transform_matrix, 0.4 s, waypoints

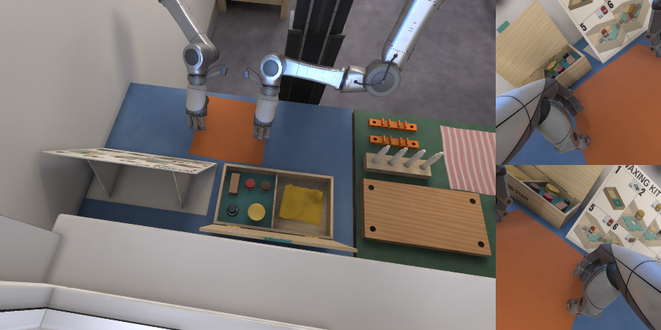R 380 -386 37, 0 1 -100, 100 -3 0, 44, tips 14 21 134, 25 81 135, 7 81 136, -11 81 131. L 387 -174 38, 0 0 -100, -100 3 0, 44, tips 14 -21 134, 25 -81 135, 7 -81 135, -12 -81 131. Base. Camera 941 -139 926, -41 -6 -91, -15 99 1
right matrix: 0.029 1.000 0.000 0.380 1.000 -0.029 0.007 -0.386 0.007 0.000 -1.000 0.037; gripper: 0.044; thumb: 0.014 0.021 0.134; index: 0.025 0.081 0.135; middle: 0.007 0.081 0.136; ring: -0.011 0.081 0.131
left matrix: -0.028 -1.000 -0.001 0.387 -1.000 0.028 0.001 -0.174 -0.001 0.001 -1.000 0.038; gripper: 0.044; thumb: 0.014 -0.021 0.134; index: 0.025 -0.081 0.135; middle: 0.007 -0.081 0.135; ring: -0.012 -0.081 0.131
base: 0.000 0.000 0.000

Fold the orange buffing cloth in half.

right matrix: 0.025 1.000 0.001 0.379 1.000 -0.025 0.003 -0.388 0.003 0.001 -1.000 0.012
left matrix: -0.028 -1.000 -0.003 0.386 -1.000 0.028 0.002 -0.175 -0.002 0.003 -1.000 0.013; thumb: 0.013 -0.020 0.134; index: 0.025 -0.081 0.136; middle: 0.007 -0.081 0.136; ring: -0.011 -0.081 0.131
